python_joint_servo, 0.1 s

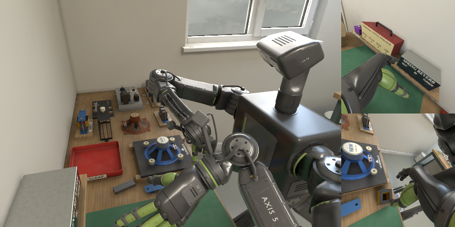R joints 103 24 -100 130 128 -103 -122, 226 -142 121, 2 -5 -100, -68 -73 2, 70, tips 15 4 124, 23 89 125, 6 89 125, -10 40 66, -21 39 59. L joints 81 48 -51 132 42 -102 133, 500 173 322, 66 -51 -56, -61 -80 1, 96, tips 15 12 123, 21 -106 124, 4 -106 125, -13 -107 122, -28 -104 102. Torso joints 322. Base. Camera 529 489 698, -25 -84 -49, -96 28 2
right.servo_j([1.805, 0.420, -1.738, 2.261, 2.229, -1.791, -2.124])
right.gripper.move(0.070)
right.move_thumb(0.015, 0.004, 0.124)
right.move_index(0.023, 0.089, 0.125)
right.move_middle(0.006, 0.089, 0.125)
right.move_ring(-0.010, 0.040, 0.066)
right.move_little(-0.021, 0.039, 0.059)
left.servo_j([1.414, 0.846, -0.888, 2.298, 0.733, -1.787, 2.325])
left.gripper.move(0.096)
left.move_thumb(0.015, 0.012, 0.123)
left.move_index(0.021, -0.106, 0.124)
left.move_middle(0.004, -0.106, 0.125)
left.move_ring(-0.013, -0.107, 0.122)
left.move_little(-0.028, -0.104, 0.102)
torso.move(0.322)
base.move(0.000, 0.000, 0.000)

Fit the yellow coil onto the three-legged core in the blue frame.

right.servo_j([1.841, 0.287, -1.796, 2.274, 2.155, -1.762, -2.317])
right.move_middle(0.006, 0.090, 0.125)
right.move_ring(-0.010, 0.040, 0.065)
left.servo_j([1.417, 0.845, -0.886, 2.296, 0.736, -1.788, 2.324])
torso.move(0.321)
